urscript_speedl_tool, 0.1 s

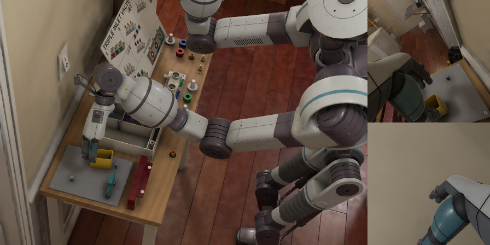R -30 1118 1465, -75 9 -66, -67 -7 74, 119, tips 21 -14 152, 30 130 154, 6 130 155. L -98 1662 1204, 0 100 1, 11 -1 99, 60, tips 21 -18 153, 33 -99 155, 9 -99 155. Camera 1775, 10 78 62, 99 -12 0

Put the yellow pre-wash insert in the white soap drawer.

speedl(in_tool([0.000, 0.000, 0.000, 0.00, 0.00, 0.00]), a=5) # right
rq_move(0) # right
set_thumb([0.000, 0.000, 0.000]) # right
set_index([0.000, 0.000, 0.000]) # right
set_middle([0.000, 0.000, 0.000]) # right
speedl(in_tool([-0.073, 0.002, -0.002, 0.01, 0.00, -0.15]), a=5) # left
rq_move(117) # left
set_thumb([0.000, 0.000, 0.000]) # left
set_index([0.000, 0.000, 0.000]) # left
set_middle([0.000, 0.000, 0.000]) # left
